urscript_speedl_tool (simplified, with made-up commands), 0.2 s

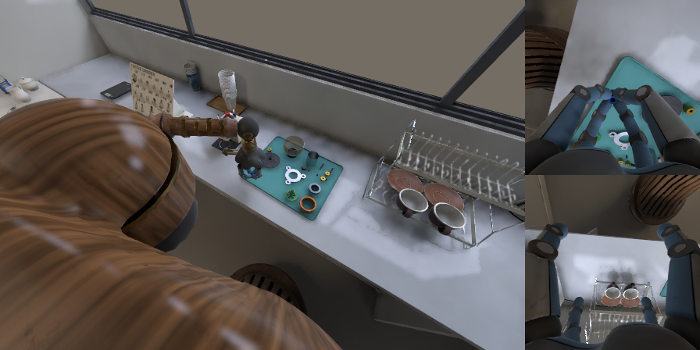R 574 353 -71, 0 100 0, -30 0 95, 195, tips 0 -110 179, 109 0 179, 0 109 179, -109 0 179. L -54 702 498, 0 100 1, -65 -1 76, 11, tips 0 15 179, 15 0 178, 0 -16 178, -16 0 178. Base. Camera 1656, 0 82 57, 100 0 0

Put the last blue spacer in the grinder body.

right: speedl(in_tool([0.000, 0.000, 0.000, 0.00, 0.00, 0.00]), a=5)
right: rq_move(0)
right: set_thumb([0.000, 0.000, 0.000])
right: set_index([0.000, 0.000, 0.000])
right: set_middle([0.000, 0.000, 0.000])
right: set_ring([0.000, 0.000, 0.000])
left: speedl(in_tool([-0.034, 0.104, -0.104, 0.01, 0.02, -0.22]), a=5)
left: rq_move(255)
left: set_thumb([0.000, 0.000, 0.000])
left: set_index([0.000, 0.000, 0.000])
left: set_middle([0.000, 0.000, 0.000])
left: set_ring([0.000, 0.000, 0.000])
set_base([0.000, 0.000, 0.00])
